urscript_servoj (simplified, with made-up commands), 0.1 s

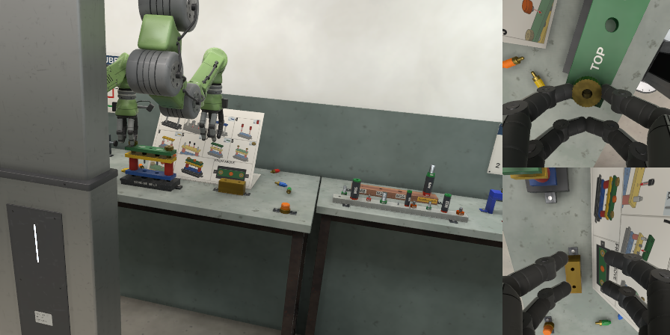R joints 0 -26 77 64 117 151 118, 454 -198 187, 0 0 -100, 100 -2 0, 36, tips 19 -26 146, 18 26 146, -18 25 146, -18 -25 146. L joints -21 -31 60 87 113 156 152, 376 83 149, 0 0 -100, -95 -31 0, 23, tips 19 20 145, 18 -19 145, -18 -5 140, -18 5 140. Torso joints 790. Base. Camera -844 -605 499, 94 18 -30, 22 -97 7
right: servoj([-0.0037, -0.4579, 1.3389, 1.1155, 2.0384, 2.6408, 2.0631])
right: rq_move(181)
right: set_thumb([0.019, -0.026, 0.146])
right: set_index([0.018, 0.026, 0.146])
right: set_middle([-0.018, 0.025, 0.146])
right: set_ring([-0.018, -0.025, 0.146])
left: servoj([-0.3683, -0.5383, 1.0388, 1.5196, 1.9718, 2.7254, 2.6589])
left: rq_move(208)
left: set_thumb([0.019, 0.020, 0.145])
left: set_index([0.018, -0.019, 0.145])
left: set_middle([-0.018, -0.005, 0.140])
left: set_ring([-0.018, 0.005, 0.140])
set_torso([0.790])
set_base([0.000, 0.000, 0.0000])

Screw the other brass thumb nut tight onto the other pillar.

right: servoj([-0.0036, -0.4572, 1.3378, 1.1155, 2.0390, 2.6401, 2.0636])
right: set_index([0.018, 0.027, 0.146])
left: servoj([-0.3586, -0.5592, 1.1227, 1.4267, 2.0387, 2.6465, 2.2548])
left: rq_move(238)
left: set_thumb([0.019, -0.013, 0.128])
left: set_index([0.018, 0.024, 0.118])
left: set_middle([-0.018, 0.022, 0.123])
left: set_ring([-0.018, -0.023, 0.123])
set_base([0.000, 0.000, 0.0002])
